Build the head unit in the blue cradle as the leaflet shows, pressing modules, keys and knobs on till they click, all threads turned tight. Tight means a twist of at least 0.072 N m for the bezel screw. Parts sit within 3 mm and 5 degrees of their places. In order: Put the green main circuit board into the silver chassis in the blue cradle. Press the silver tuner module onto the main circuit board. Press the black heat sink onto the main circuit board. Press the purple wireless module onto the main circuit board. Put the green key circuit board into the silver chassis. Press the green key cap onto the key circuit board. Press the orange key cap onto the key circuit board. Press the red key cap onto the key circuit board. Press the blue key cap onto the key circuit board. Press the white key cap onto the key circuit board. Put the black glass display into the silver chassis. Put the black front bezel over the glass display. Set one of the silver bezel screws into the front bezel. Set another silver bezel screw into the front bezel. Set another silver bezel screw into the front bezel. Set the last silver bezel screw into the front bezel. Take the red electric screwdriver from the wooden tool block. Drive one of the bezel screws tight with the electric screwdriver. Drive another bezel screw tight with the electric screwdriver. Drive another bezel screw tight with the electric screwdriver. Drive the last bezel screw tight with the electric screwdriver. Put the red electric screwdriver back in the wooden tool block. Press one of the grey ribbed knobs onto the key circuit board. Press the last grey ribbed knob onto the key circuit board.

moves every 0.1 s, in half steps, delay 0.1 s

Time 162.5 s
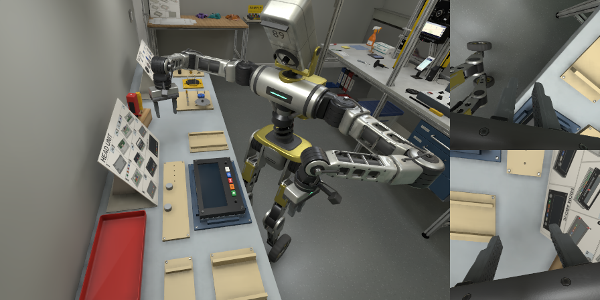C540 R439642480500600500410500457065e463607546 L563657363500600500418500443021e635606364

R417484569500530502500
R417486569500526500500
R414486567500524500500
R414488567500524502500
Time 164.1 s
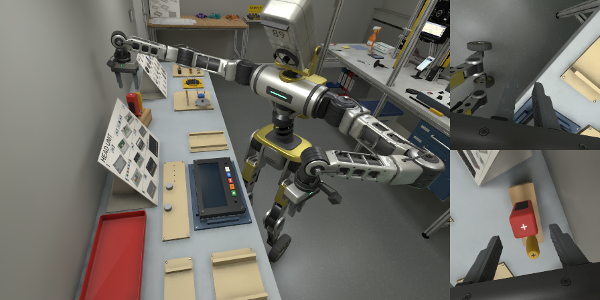C540 R392635519499600499400499505065e459601536 L563657363500600500418500443021e635606364

R500562502502500500500
R500566502
R500564500500500502500
R500558500
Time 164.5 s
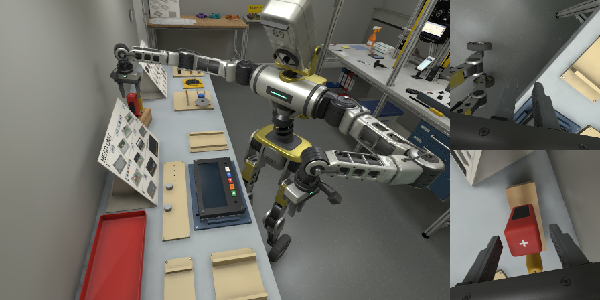C540 R392649520499600501400499505065e460606539 L563657363500600500418500443021e635606364

R500550500
R500540500
R500524500
hold
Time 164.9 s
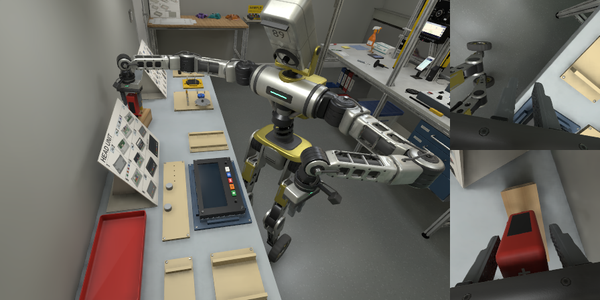C540 R392659520499600501400499504065e461609542 L563657363500600500418500443021e635606364

hold
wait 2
R500500500500500500460
R500500500500500500460
R500500500500500500460
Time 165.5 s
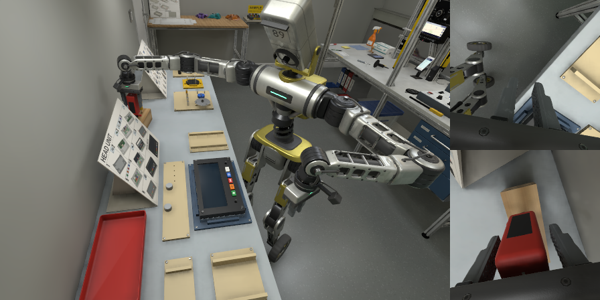C540 R392660520498600501400498505050e461609542 L563657363500600500418500443021e635606364

R500500500500500500460
R500500500500500500490
R500500500500500500490
R500488500500500500490
R500466500
R500440500
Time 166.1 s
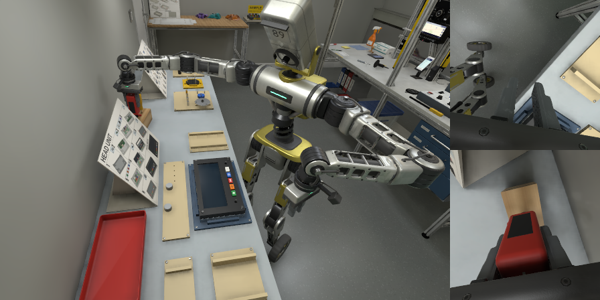C540 R392659520499600501400499505042e461609542 L563657363500600500418500443021e635606364

R500420498
R503412495
R508414490
R518420475
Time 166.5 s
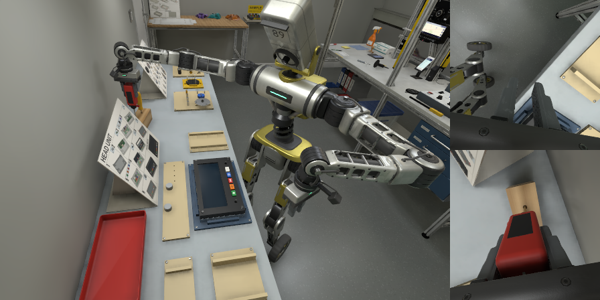C540 R392643519499600500400499505042e460605539 L563657363500600500418500443021e635606364

R532430455
R542446438
R550460429
R553470424e502488500
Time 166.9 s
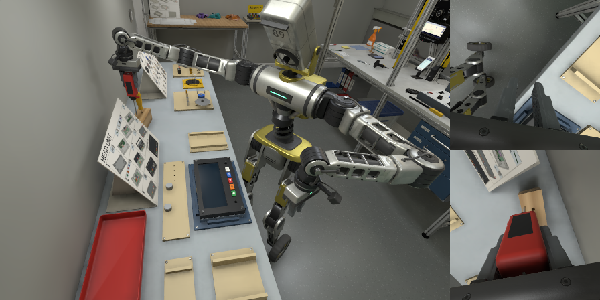C540 R400627508498600501400498505042e459601538 L563657363500600500418500443021e635606364

R556478422e501486498
R558482419e498484490
R559486417e496486485
R559490415e495486479
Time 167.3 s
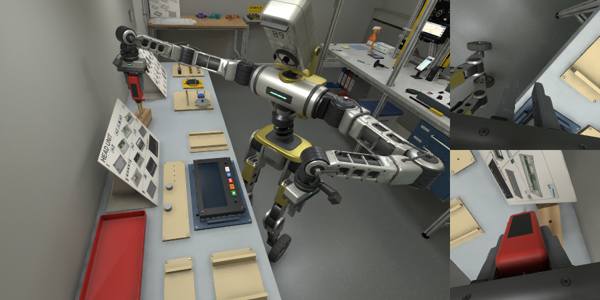C540 R412623491498600501400498505042e459598536 L563657363500600500418500443021e635606364

R559494415e493484471
R560494412500500498500e493478467
R562496412e494472462
R562496412e495472458
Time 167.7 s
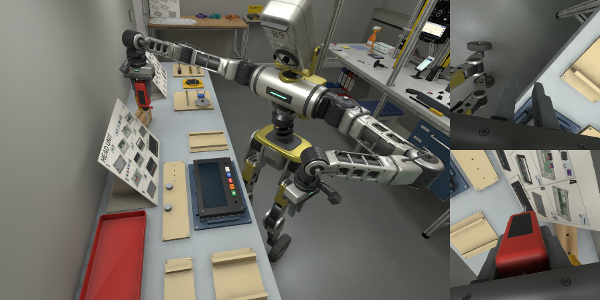C540 R423622474499600501400499505042e458595531 L563657363500600500418500443021e635607364

R560498412e493482450
R560498412e494486444
R563500414e497480441
R563498414e504472441
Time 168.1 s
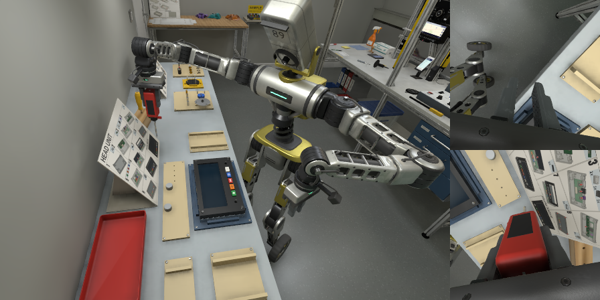C540 R437622455499600501400499505042e457590520 L563657363500600500418500443021e635606364

R561496414e506476434
R561496414e508482426
R560498412e512488425
R560500412e517488421
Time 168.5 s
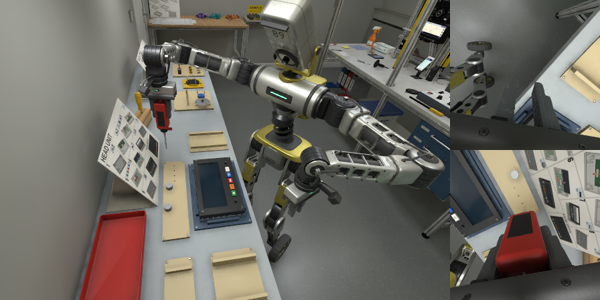C540 R451622436499600501400499505042e458585505 L563657363500600500418500443021e635606364

R563500414500500498500e523488420
R561500414
R559502415
R559506417
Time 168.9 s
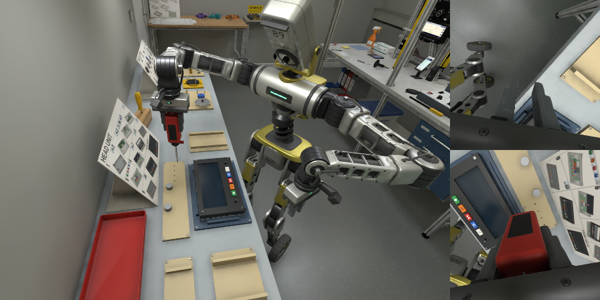C540 R464622416500600501400500505042e463583486 L563657363500600500418500443021e635606364

R558510419
R556512422
R555518424
R550526429
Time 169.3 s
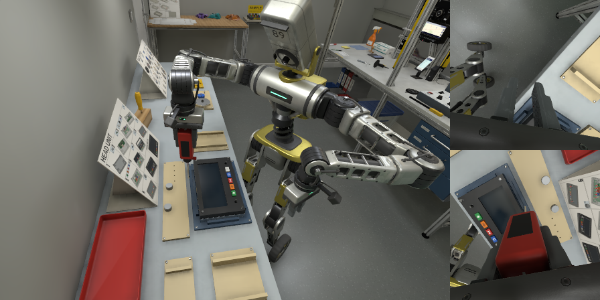C540 R477624398500600501400500505042e473583468 L563657363500600500418500443021e635606364

R543532435
R536538447
R527546462
R517548477
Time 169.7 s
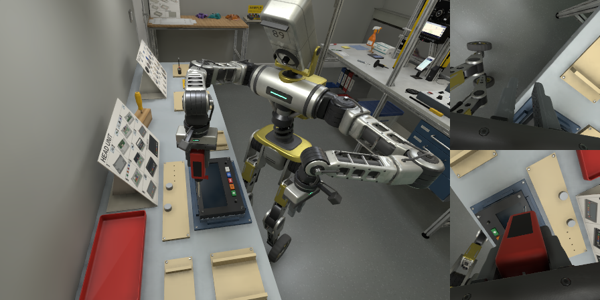C540 R488633383500600501400500505042e486589453 L563657363500600500418500443021e635606364

R508542490
R501528498
R498512500
hold
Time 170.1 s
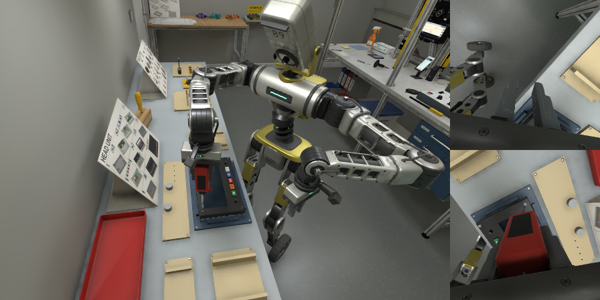C540 R489641380500600501400500505042e486592452 L563657363500600500418500443021e635606364

hold
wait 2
R500506500
R500516500
R500522500
